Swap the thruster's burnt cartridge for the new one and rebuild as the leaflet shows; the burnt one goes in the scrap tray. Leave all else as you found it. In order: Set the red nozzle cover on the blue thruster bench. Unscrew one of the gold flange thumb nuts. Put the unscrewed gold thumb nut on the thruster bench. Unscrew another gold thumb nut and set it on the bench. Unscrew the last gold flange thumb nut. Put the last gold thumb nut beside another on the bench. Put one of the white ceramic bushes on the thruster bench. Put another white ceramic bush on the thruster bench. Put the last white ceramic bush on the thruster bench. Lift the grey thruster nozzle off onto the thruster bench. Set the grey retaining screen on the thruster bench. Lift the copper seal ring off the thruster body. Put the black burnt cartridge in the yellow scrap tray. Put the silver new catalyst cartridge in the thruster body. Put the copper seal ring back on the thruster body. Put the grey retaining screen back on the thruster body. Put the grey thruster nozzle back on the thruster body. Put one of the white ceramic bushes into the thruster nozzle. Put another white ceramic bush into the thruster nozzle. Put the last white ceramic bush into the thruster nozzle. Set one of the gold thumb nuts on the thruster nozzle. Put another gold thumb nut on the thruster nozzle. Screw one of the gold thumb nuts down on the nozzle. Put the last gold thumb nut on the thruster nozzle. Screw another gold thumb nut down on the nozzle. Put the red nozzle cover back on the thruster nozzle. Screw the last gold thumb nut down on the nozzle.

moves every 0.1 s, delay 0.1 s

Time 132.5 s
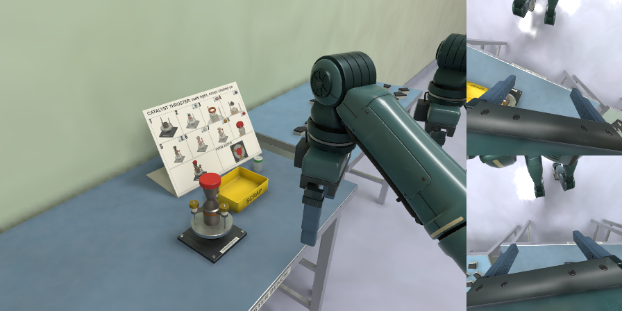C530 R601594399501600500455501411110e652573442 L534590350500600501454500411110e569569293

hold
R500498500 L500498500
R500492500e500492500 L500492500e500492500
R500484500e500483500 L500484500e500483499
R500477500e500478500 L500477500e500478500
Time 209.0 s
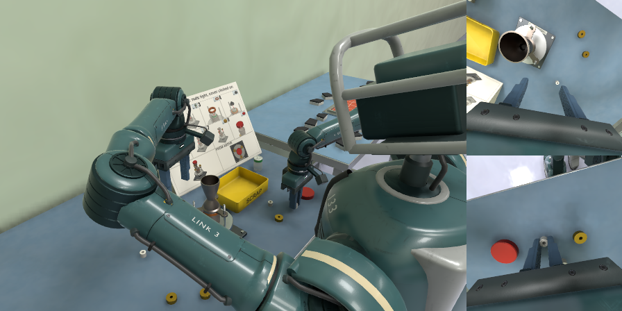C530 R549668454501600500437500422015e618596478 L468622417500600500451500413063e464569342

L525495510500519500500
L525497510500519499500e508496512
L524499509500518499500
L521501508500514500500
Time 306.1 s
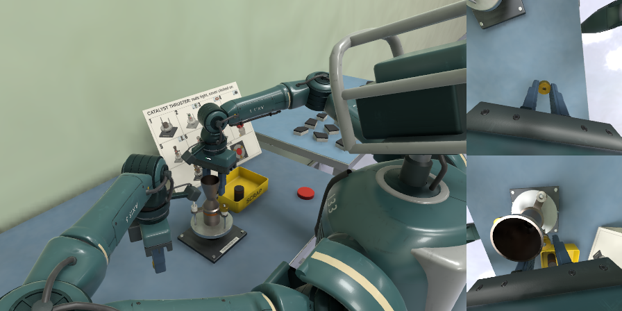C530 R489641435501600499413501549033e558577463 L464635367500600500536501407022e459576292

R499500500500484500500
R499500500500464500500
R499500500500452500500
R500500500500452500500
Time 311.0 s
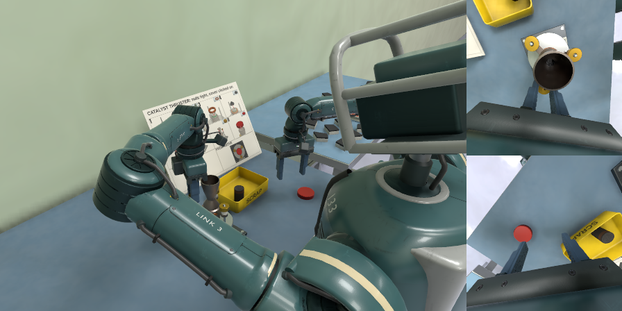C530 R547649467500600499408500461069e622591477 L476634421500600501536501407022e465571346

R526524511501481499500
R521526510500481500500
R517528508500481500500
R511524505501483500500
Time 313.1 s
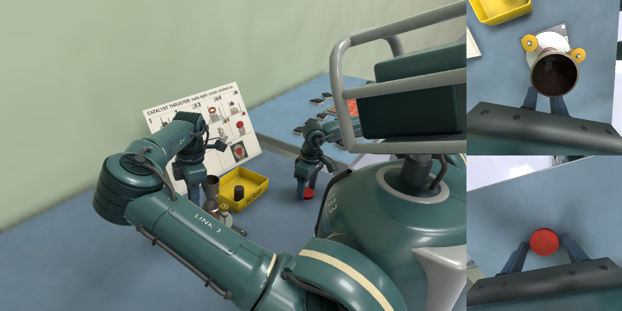C530 R561671473501600500437500422069e634599473 L475639420500600500535501407022e464573347

hold
hold
hold
R499500500500500500477 L499500500500500500515
L499500500500500500505
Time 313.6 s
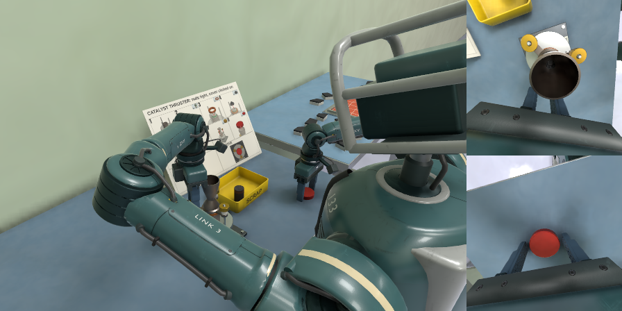C530 R561672473501600500437500422069e634599473 L476639420500600501535501407022e464573347

hold
hold
hold
hold
R500497500 L502500500
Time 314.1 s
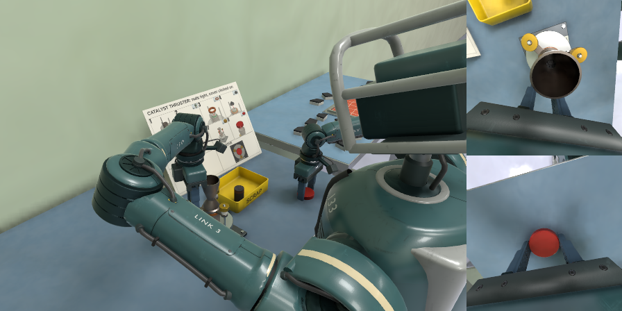C530 R561672473501600500437500422055e634599473 L475639420500600501535501407027e464573346

R500487500 L509501499
R499475499 L512501500
R496465496e500491499 L506500506
R492459494e493488502 L497500508
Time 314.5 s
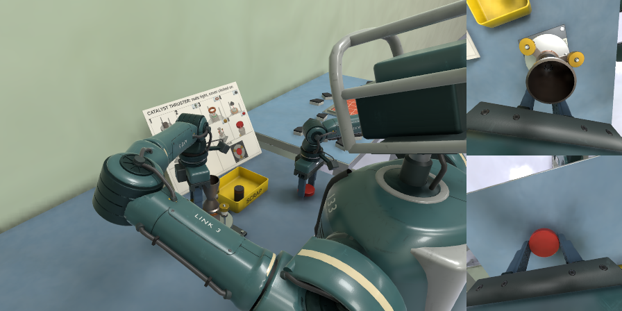C530 R561665473501600500437500422055e635597473 L478639421500600501536501407027e465573348

R488459491e488486504 L483500502
R483461488 L475501494
R477465485 L481501490
R473469483 L498500491
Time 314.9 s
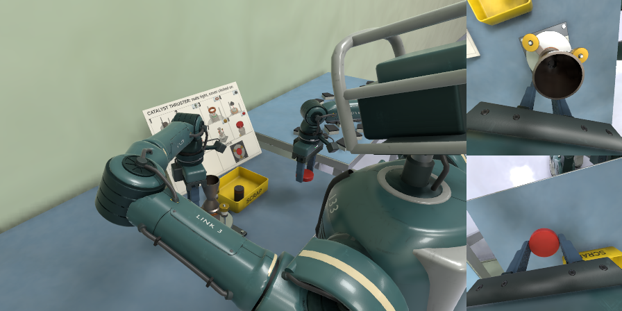C530 R555648468501600500437501422054e628591475 L473640420500600500536500407027e463574345

R471475480 L517500498
R471479479 L523499507e508494511
R473484481 L518499511
R480490485 L502500509
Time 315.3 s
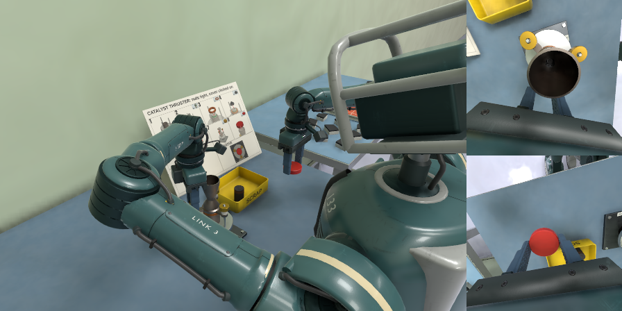C530 R543638460501600500437501422055e614584477 L478640421499600501536501407027e465573348

R489496492 L483500502
L476501494
L482500490
L499500491
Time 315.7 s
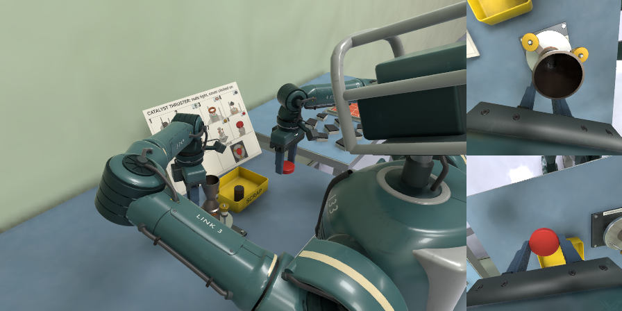C530 R539636457501600500437501423055e611583478 L474640420500600500536500407028e464574347

L517500498
L523500507
L518500511
L502500509
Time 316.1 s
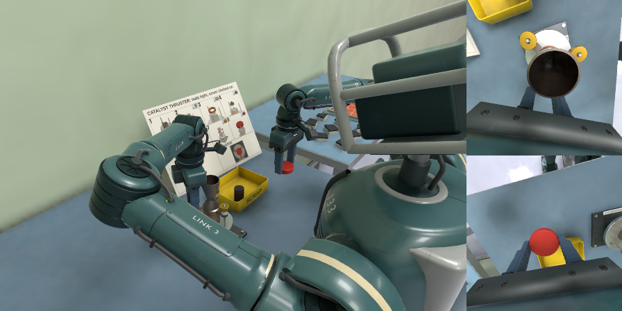C530 R539636458501600500437500423055e611583478 L478640421500600501536501407027e465573348

L483500502
L476500494
L482500490
L498500491
